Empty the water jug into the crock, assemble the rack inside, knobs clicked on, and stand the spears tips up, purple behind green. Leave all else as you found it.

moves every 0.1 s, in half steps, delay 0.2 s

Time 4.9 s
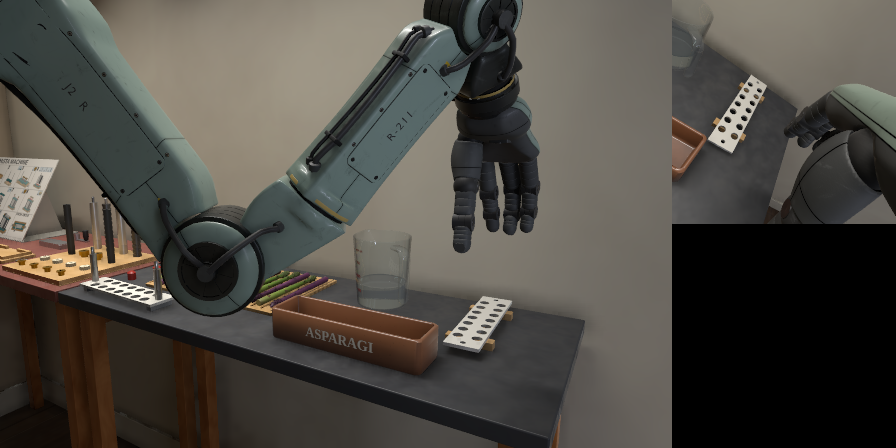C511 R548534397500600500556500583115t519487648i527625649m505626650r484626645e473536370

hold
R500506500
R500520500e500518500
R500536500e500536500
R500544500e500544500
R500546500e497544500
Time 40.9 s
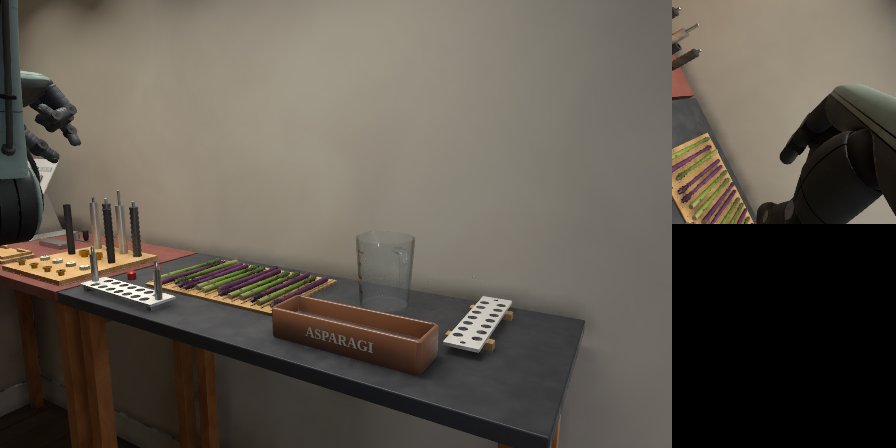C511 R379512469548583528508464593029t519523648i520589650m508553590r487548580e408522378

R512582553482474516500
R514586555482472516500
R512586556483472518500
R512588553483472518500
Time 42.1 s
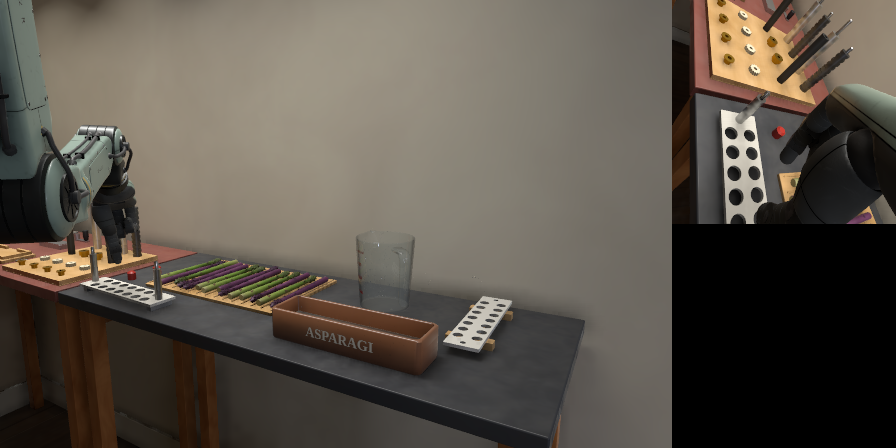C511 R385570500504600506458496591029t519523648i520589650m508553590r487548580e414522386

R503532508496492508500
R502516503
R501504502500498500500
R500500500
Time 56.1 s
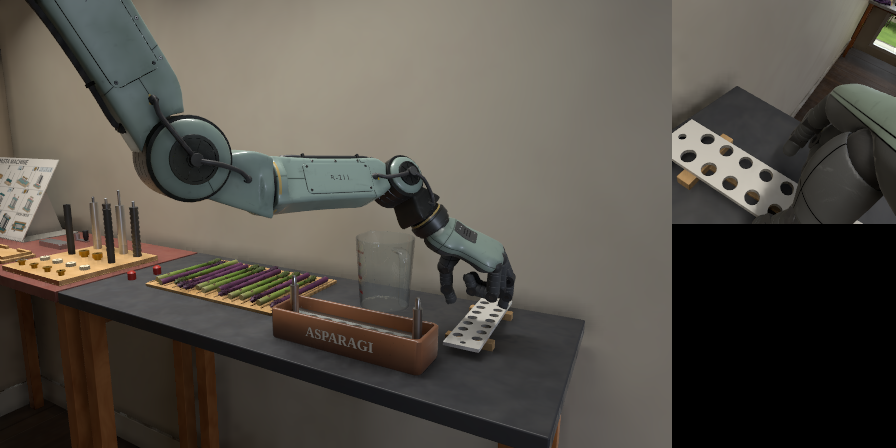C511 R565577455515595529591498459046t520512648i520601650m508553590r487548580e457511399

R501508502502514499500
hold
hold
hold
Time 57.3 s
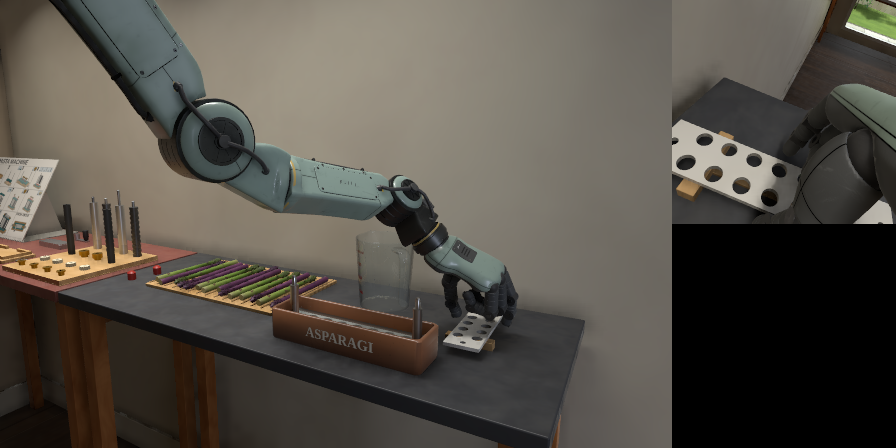C511 R567585457519594528586498450046t520512648i520601650m508553590r487548580e462506404

R501506502
hold
hold
Rt500504500i500498500
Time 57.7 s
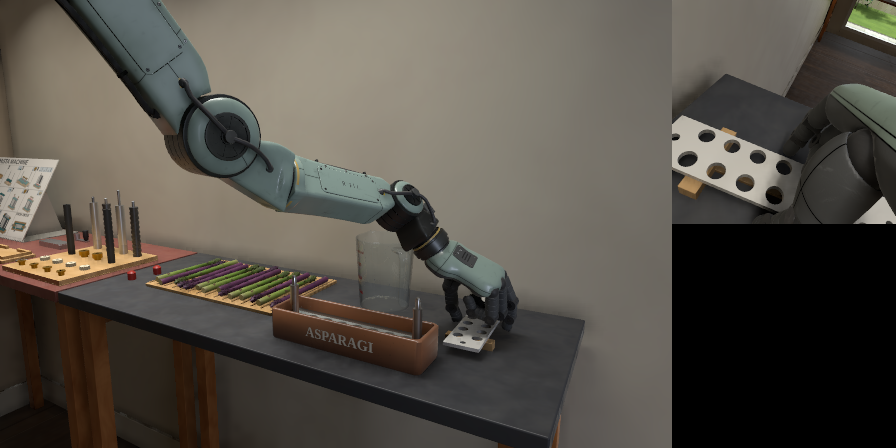C511 R567587458519594529586498450046t520512648i520601650m508553590r487548580e463505405

Rt500507500i500494500
hold
Rt500505500i500495500
Rt500504500i500495500
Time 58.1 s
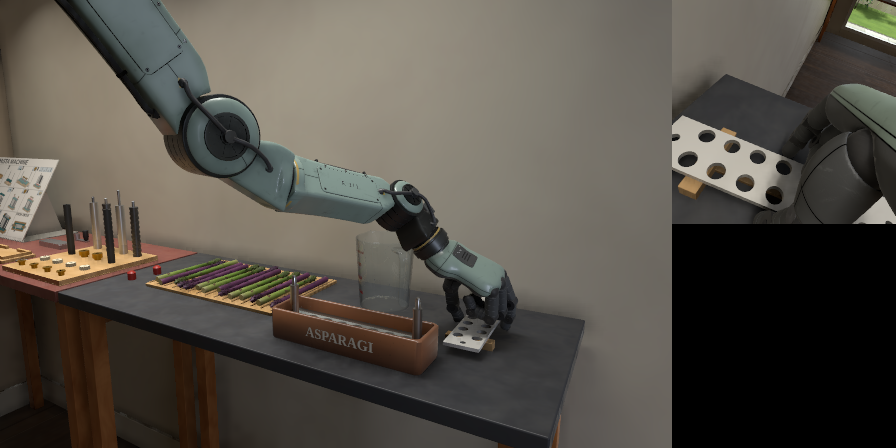C511 R567587458519594529586498450038t520517648i520596650m508553590r487548580e463505405

Ri500495500
Rt500501500i500498500
Rt501507499i501493499m500500498r500500498
Rt501513499i501488499m500499496r500500496
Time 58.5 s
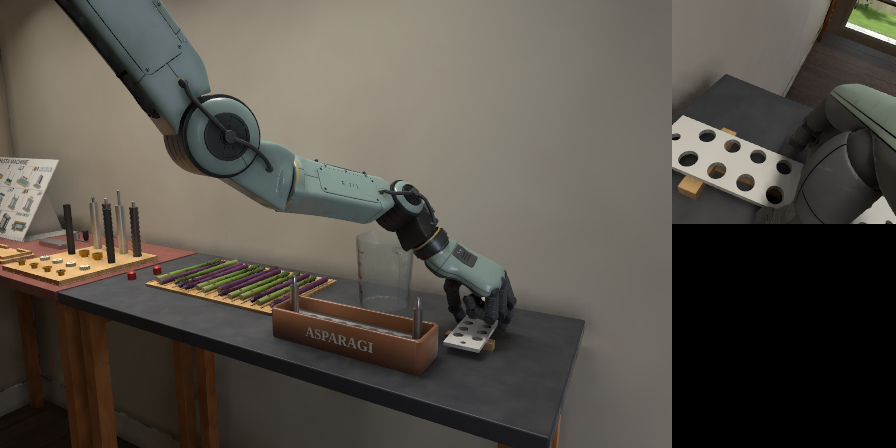C511 R567587458519594529586498450035t519519648i520593650m508553590r487548580e463505405

Rt501515498i501486498
Rt501516498i502485498m500500496r500500496
R500494500i502484498m500500496r500500497
R500488500m500500496r500500497
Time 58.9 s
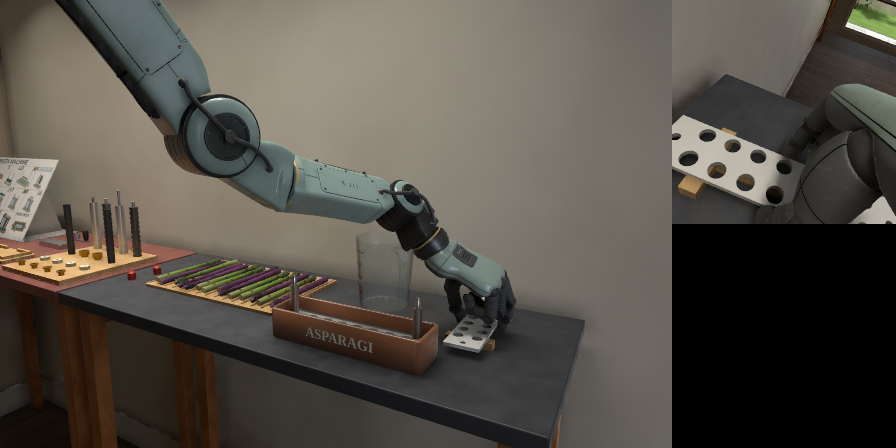C511 R567587458519594529586498450032t520520648i520592650m508552585r487548575e463505405

R500480500m500500496r500501497
R500476500
R500474500m500500496r500501497
R500476500
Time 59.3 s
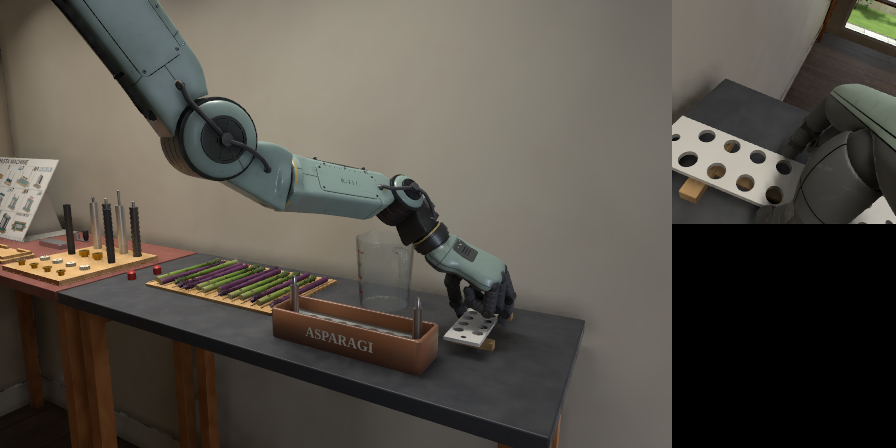C511 R567583458519594529586498450032t519520649i520592650m508552580r487549571e462506404

R500486500t501516498m500501497r500501497
R500496500
hold
Rm500501499r500501499
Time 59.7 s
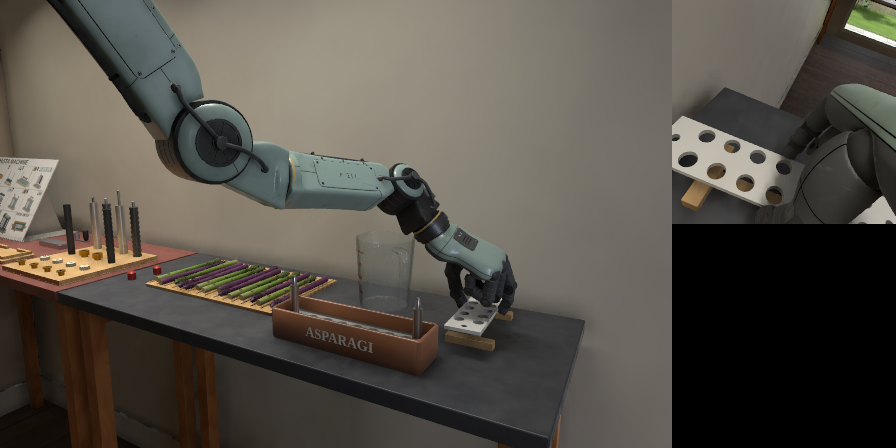C511 R567580458519594529586498450033t519520649i520592650m508553576r487550568e461507404

R500498500500498500500
R499488498500494500500
R498478494500488500500
R493468488500480500500
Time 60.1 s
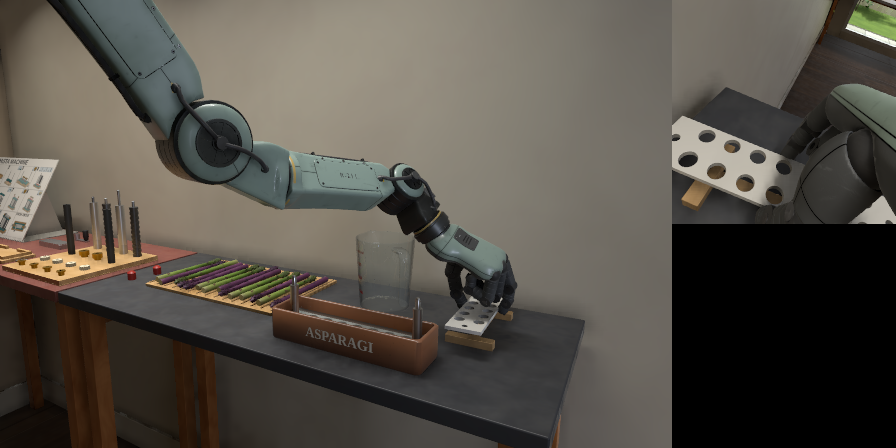C511 R567579458518594529587498451033t519520649i520592650m508554575r486551567e460507403

R490458483503474500500
R486448475503470500500
R483442470500466500500
R478440467500462500500
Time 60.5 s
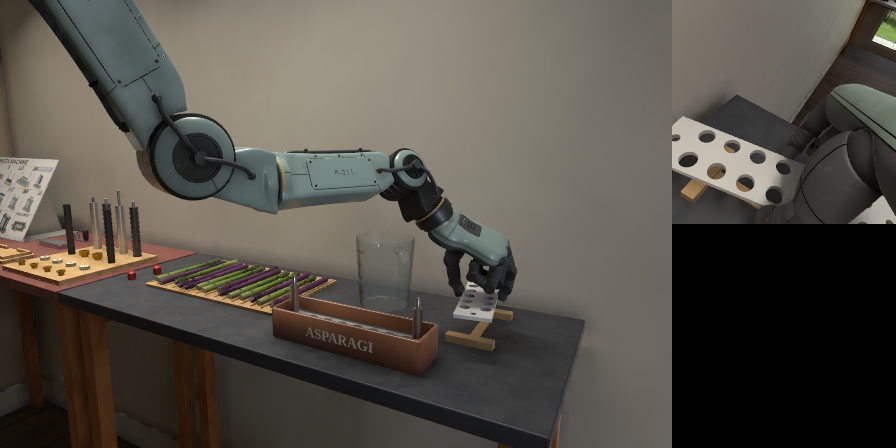C511 R565570454512594532595499468033t519520649i520592650m508554575r486551567e455512395

R473442468501462502500
R470444467501464502500
R465448466501464502500
R459454468501462502500
